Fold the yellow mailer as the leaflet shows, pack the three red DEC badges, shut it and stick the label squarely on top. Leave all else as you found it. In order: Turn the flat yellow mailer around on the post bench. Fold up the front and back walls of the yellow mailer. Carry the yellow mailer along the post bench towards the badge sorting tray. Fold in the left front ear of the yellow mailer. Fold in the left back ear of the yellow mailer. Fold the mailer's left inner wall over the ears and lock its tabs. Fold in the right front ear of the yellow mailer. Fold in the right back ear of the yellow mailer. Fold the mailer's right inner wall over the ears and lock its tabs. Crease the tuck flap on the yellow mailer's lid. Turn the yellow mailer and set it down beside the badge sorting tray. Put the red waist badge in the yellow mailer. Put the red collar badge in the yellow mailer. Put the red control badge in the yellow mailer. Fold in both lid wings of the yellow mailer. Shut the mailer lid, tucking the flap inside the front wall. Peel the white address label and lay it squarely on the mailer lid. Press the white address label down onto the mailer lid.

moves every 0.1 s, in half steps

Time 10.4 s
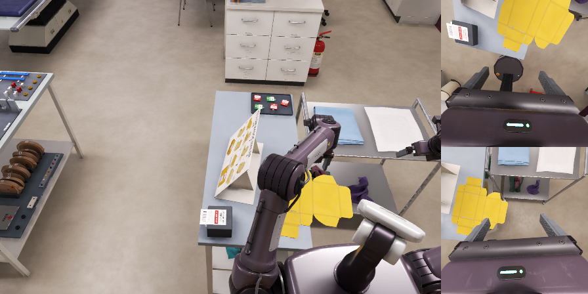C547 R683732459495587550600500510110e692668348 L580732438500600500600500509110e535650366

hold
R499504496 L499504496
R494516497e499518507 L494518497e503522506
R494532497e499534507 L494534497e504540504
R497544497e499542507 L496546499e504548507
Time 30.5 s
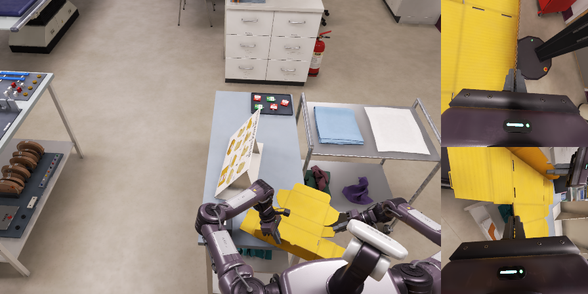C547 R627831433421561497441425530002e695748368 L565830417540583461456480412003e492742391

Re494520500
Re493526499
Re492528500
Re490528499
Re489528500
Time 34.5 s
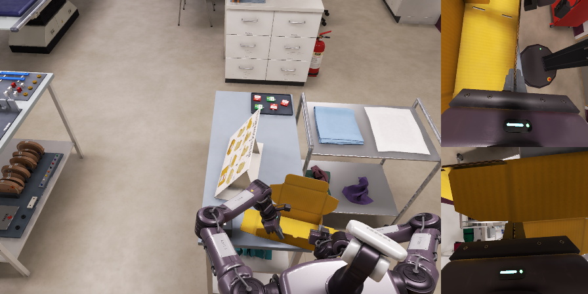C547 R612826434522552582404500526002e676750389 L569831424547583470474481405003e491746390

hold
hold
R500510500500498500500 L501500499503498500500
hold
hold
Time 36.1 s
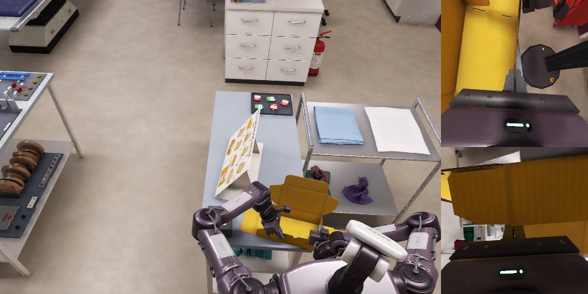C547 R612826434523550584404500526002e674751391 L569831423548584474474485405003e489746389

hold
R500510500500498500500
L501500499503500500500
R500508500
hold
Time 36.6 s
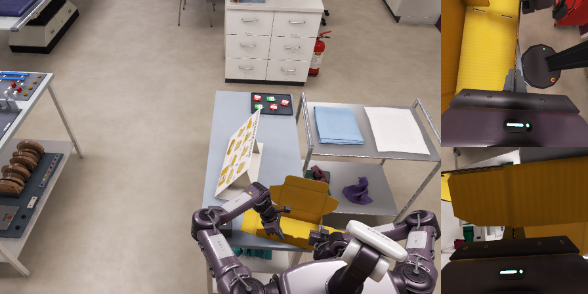C547 R612826434522549584403499526002e673750392 L569831423548584475474486404003e488746389

hold
hold
L499500499503498500500
R500508500499498499500
hold
L500500500500500500500
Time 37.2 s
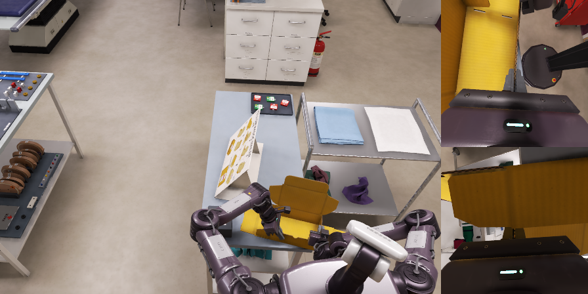C547 R612826434522548585403499526002e673750392 L569831423549584476474487404003e487747388

R501508499
hold
R500510500500498500500 L500500497504498499500
R500510500501498499500 L500500497511498497500
R500510500503498497500 L500500497514498497500
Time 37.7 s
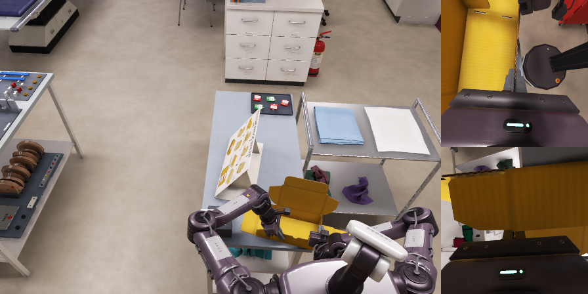C547 R612826434522546586403499525002e671749394 L569831423550584481475493404003e485747387

R500512500506498497500 L500500497516498496500
R500514500507498496500 L500500497513498496500
R500518500508498497500 L501500499
R501518501508498497500 L503500500500498500500
hold
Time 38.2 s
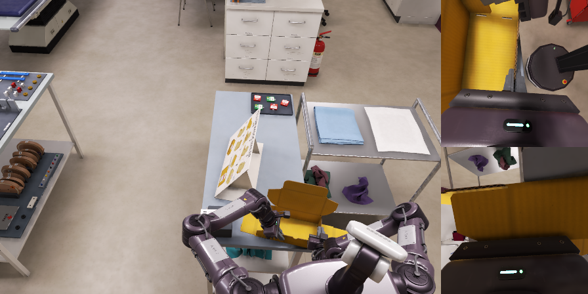C547 R612828433522536591403499524002e664748398 L569831423552585487476500403003e481748384

L501502501
hold
hold
hold
Re493486510
Re489476511
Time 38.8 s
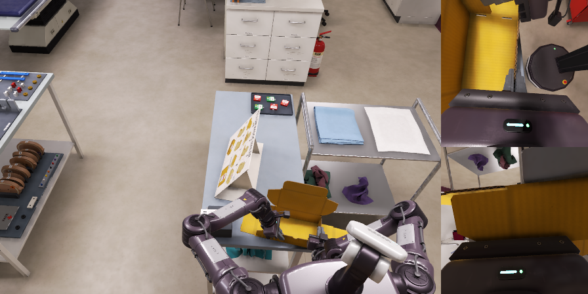C547 R612828433522536591403499524002e663747399 L569831423552585487476500403003e481748384

R503512503496498499500
Re489486509
Re484486510
Re487488507
Re492490506
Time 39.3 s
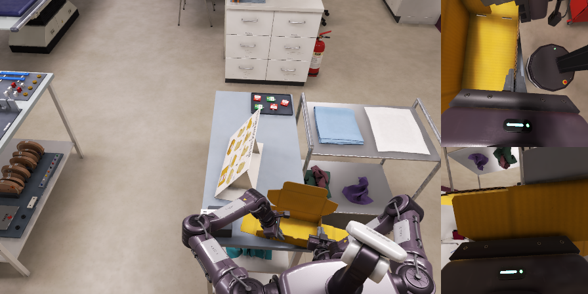C547 R612828433522536591403500524002e658742402 L569831423552585487476500403003e481748384

R501506501 L500498497
R497492494499498501500 L497490492
R490480484 L494482483500498500500
R486476475 L489480472
R483484466503498500500e497510500 L487486465501498499500
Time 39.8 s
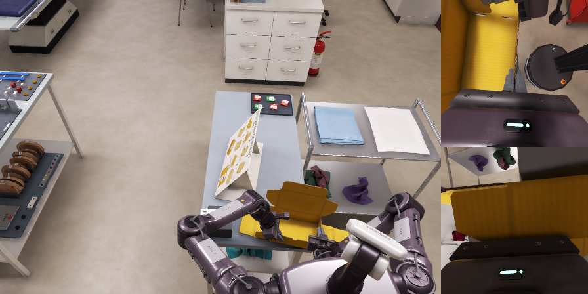C547 R610824430521537590403499523002e658741402 L567828419552585488477500403003e477747382

R481490465503496500500e496516499 L486490460
R481492465501496499500e499516499 L486492460499496499500
R483492466500496500500e490510501 L487492462
R484494470e480504506 L489492466500498500500
R490496482e486500506 L494494480
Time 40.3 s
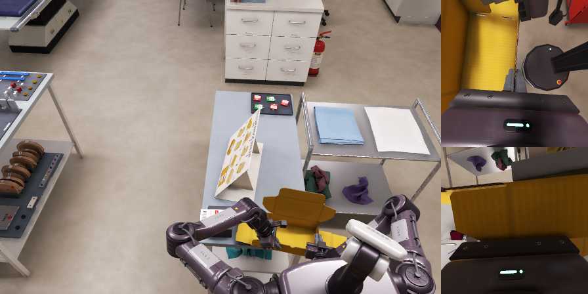C547 R605823422519537591402499521002e656744402 L563826409552585490479501402003e469747376

R497498492501498499500e494500503
Re499498501
hold
L501498499
R499490496e500492500 L500490497e501486504
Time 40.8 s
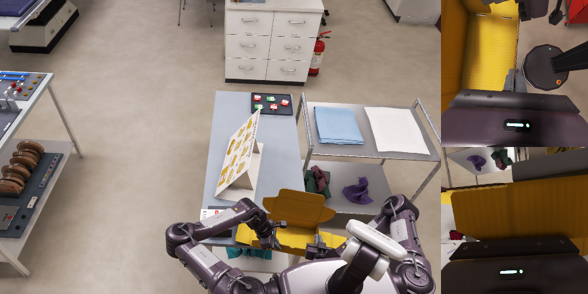C547 R605822421519536591402499521002e655744403 L563826409552585489479501402003e468747375

R497474497e500476500 L501474499e503472506
R499460499e503462500 L501460499e503464503
R500450497e504454499 L503450497e503458503
R500448497e504452499 L503448497e503454503
R499454499e500454500 L501452499e503456503
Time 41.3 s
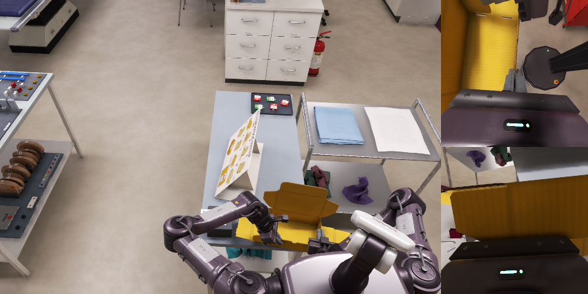C547 R605810421519536591402499521002e657734402 L563813409552585490479501402003e468736375

R499456499e500456500 L501454499e504456504
R500458497e499456501 L503458500e504456504
R500458497e499456501 L503458500e504458504
R499460499e499458501 L501460499e503460503
R499468499e494462503 L501468499e506464503
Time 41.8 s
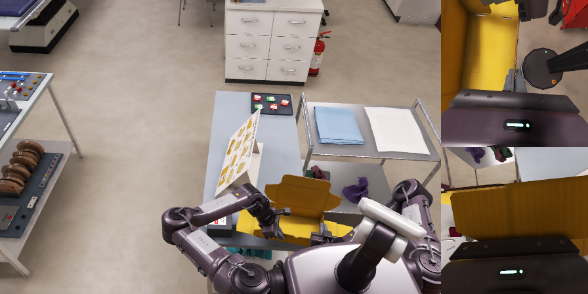C547 R605799421519536591402499521002e656722402 L563802409552585490479501402003e468724375

R500484497e493476501 L501484499e504478504
hold
hold
hold
hold
hold
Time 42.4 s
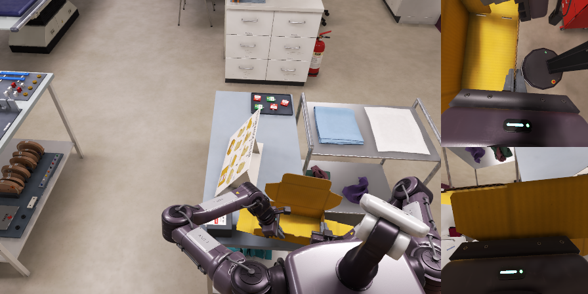C547 R605798421519536591402499521002e656719403 L563801409552585489479501402003e468721375

B500502500
B501506498
B501510496
B501515494
B502520492
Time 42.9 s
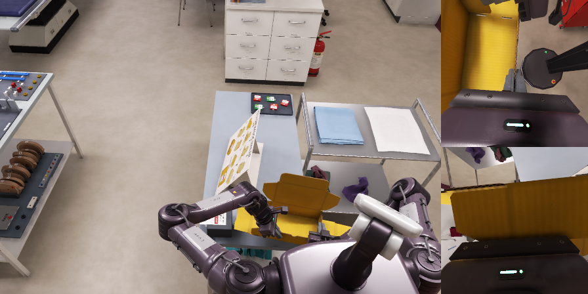C547 R602798421520536591402499522002e652719402 L560801409552585489478501402003e465721377

B503525490
B503529488
B504534487
B504537486
B505541484
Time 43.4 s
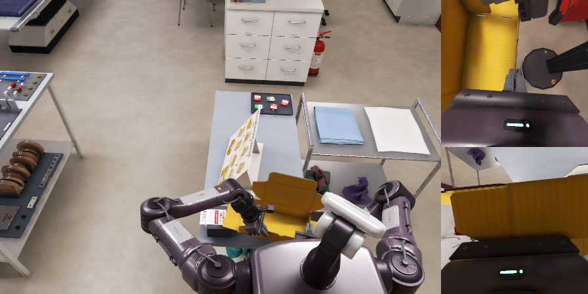C547 R589798420525536590404499527002e639719399 L546801411551585486473501404003e451721382

B505545482
B505549480
B506551479
B507554479
B507557478
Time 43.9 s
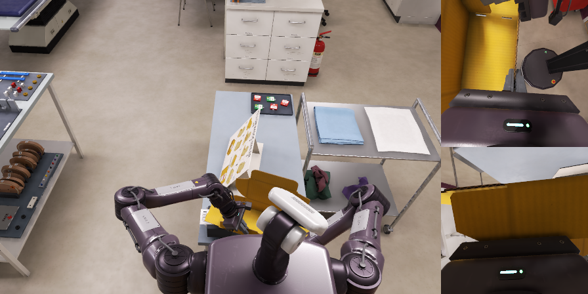C547 R569798420532536588406499534002e618719395 L526801414550585482465501406003e429721393

B507560476
B507562475
B507563475
B508564475
B508565474
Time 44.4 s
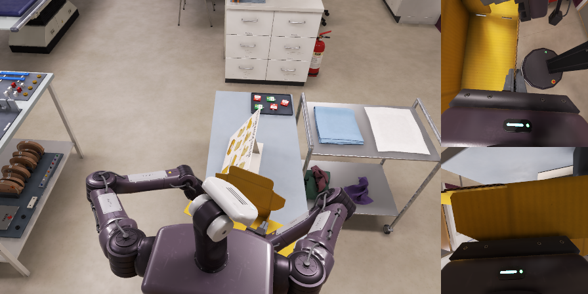C547 R544798422540536584410499543002e591719392 L500801420548585477456501410003e403721408

B508566474
B508567474
B508567474
B508566473
B508565474
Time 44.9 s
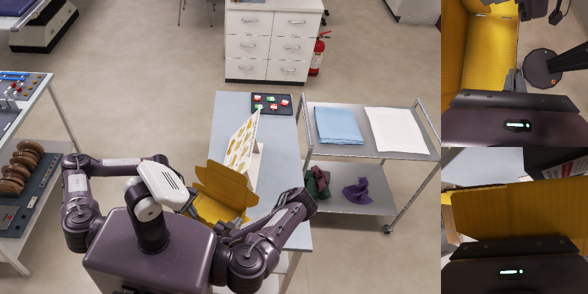C547 R518798427549536579415499553002e562719392 L474801429546585472447501415003e376721428

B508564475
B508563475
B507561475
B507559476
B507556478
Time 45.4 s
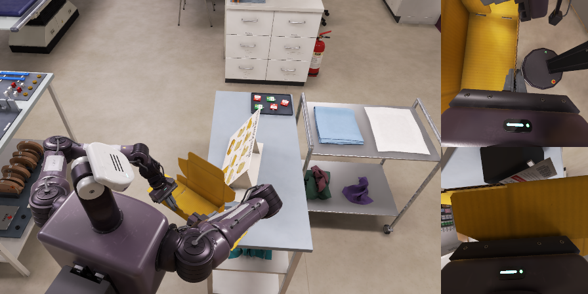C547 R495798433556536574420499560002e535719395 L452801440543585468439501420003e353721448

B506553479
B506551480
B505548481
B505544482
B505540484
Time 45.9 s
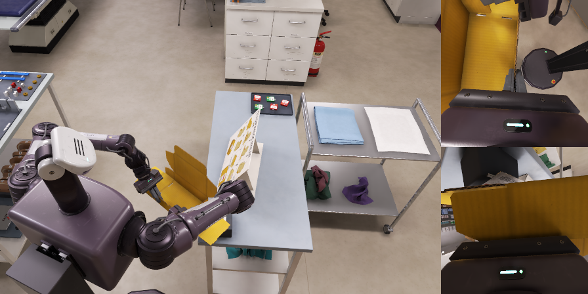C547 R477798440562536570425499566002e514719399 L434801451540585465434501425003e337721466

B504537486
B503532487
R500498497 B503528489
B503524491
B502519492
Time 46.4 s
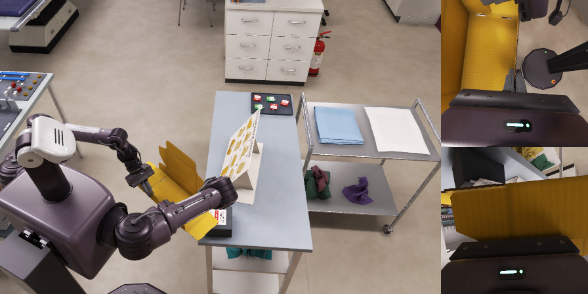C547 R467798445565536567428499570002e500719402 L425801457539585463430501428003e327721478

B501514494
B501509496
B501505498
hold
B502503498
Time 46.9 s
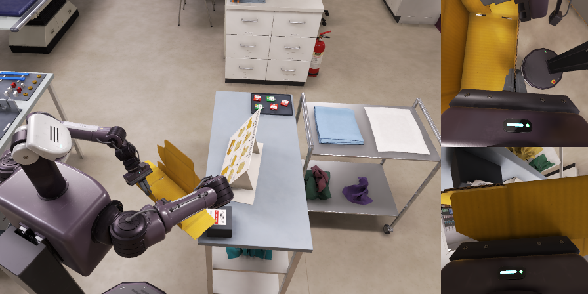C547 R465798446565536567429499570002e497719403 L423801459538585463430501429003e324721481

B504506496
B507510493
B509513492
B511517490
B513519487
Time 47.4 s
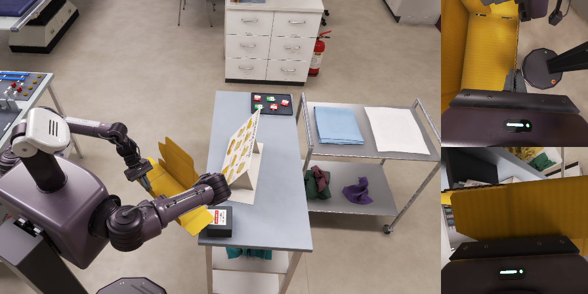C547 R463798451567536564431499572002e494719406 L422801465537585462428501431003e324721489

B515522485
B516525484
B518528482
B521530479
B523533477
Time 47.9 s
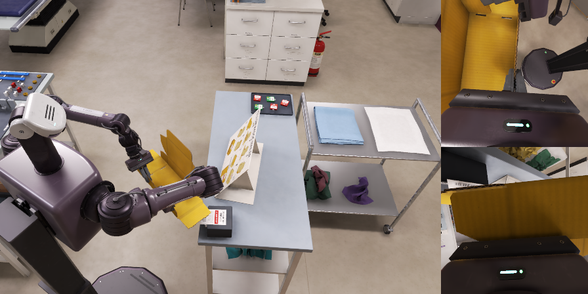C547 R460797461572536559437499577002e489719414 L420801477534585459423501437003e324721508

B525535476
B527538475
B528540473
B529543471
B531545470
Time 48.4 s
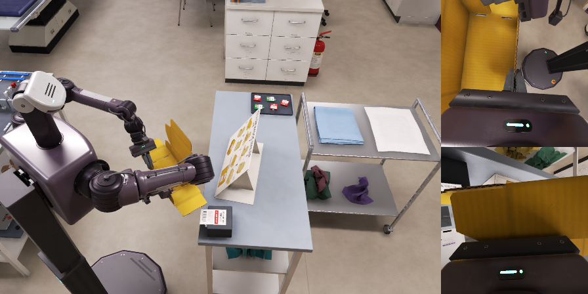C547 R458798476578536551445499584002e481719426 L419801497530585456416501445003e327721537

B533547469
B535548467
B536550466
B537552465
B538554464
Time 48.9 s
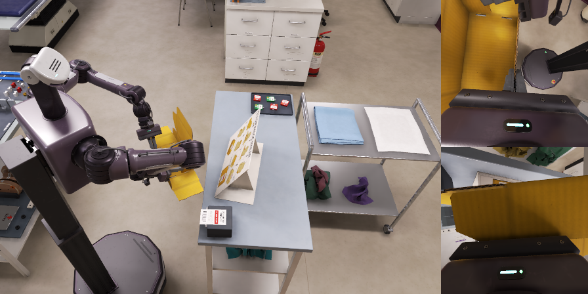C547 R457798495583536542455499589002e473719443 L421801520524585453411501455003e335721573

B539555463
B540556462
B540557461
B541558460
B542559460
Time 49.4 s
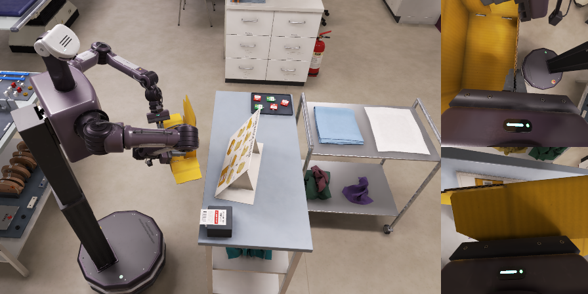C547 R458798519589536528471499596002e467719464 L427801550516585449404501471003e350721613

B543559460
B543559460
B543560459
B543561459
B543560459
